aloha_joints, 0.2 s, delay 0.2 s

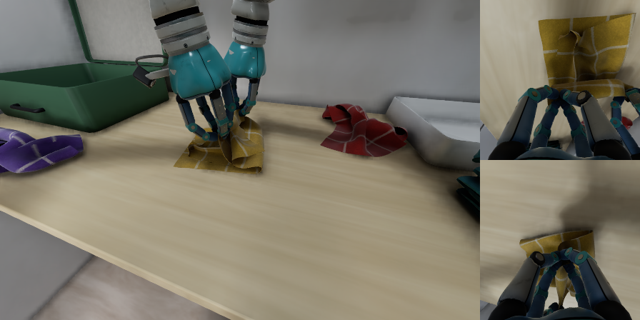R joints 95 18 -89 61 -83 66 27, 553 21 876, 13 16 -98, -81 -55 -20, 7, tips 0 -5 122, 8 0 123, 0 16 123, -5 0 120. L joints 88 40 -85 106 -96 64 120, 433 48 875, 10 -23 -97, 82 57 -5, 0, tips 0 9 124, 12 0 121, 0 -4 124, -7 0 124. Torso joints 403. Base. Head 2 36. Camera 165 3 1011, 81 3 -59, 4 -100 0
[1.532, 0.705, -1.484, 1.851, -1.672, 1.109, 2.093, 0.00, 0.000, 0.009, 0.124, 0.012, 0.000, 0.121, 0.000, -0.004, 0.124, -0.007, 0.000, 0.124, 1.651, 0.310, -1.551, 1.068, -1.440, 1.145, 0.469, 0.06, 0.000, -0.005, 0.122, 0.008, 0.000, 0.123, 0.000, 0.016, 0.123, -0.005, 0.000, 0.120, 0.403, 0.000, 0.000, 0.000, 0.036, 0.628]

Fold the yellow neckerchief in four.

[1.454, 0.827, -1.502, 1.920, -1.761, 1.028, 2.056, 0.00, 0.000, -0.021, 0.100, -0.022, 0.000, 0.093, 0.000, 0.032, 0.085, 0.032, 0.000, 0.086, 1.623, 0.198, -1.547, 0.944, -1.480, 1.053, 0.459, 0.00, 0.000, 0.020, 0.101, -0.028, 0.000, 0.089, 0.000, -0.023, 0.091, 0.027, 0.000, 0.091, 0.403, 0.000, 0.000, 0.000, 0.035, 0.627]
